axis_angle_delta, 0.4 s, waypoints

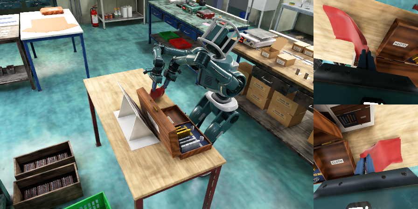R 473 -107 163, 16 0 -99, 2 -100 0, 5. L 383 -110 164, 41 0 -91, -2 100 -1, 3. Base. Camera 1060 1211 1066, -34 -74 -58, -91 41 2

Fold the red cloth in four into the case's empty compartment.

right position: 0.0 -0.1 0.0; rotation: 0.96 -0.21 -0.17 0.1; gripper: 0.7
left position: 0.0 -0.1 0.0; rotation: 0.93 0.00 -0.36 0.1; gripper: 0.0
base: 0.0 3.9 0.0
